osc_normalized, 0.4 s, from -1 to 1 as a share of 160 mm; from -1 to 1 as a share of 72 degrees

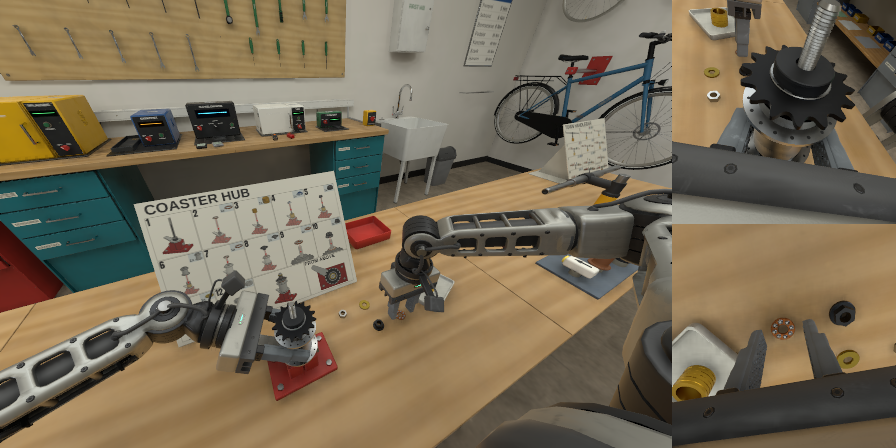R 332 -317 25, 0 0 -100, 8 100 0, 38. L 334 -85 94, -37 -85 -37, -92 40 0, 48. Base. Camera 120 -41 474, 74 -38 -56, -45 -89 0

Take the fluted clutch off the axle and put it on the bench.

[0.038, 0.130, 0.242, 0.023, 0.102, -0.135, 0.09, 0.001, 0.006, 0.255, 0.000, 0.000, 0.000, 0.31, 0.000, 0.000, 0.000]
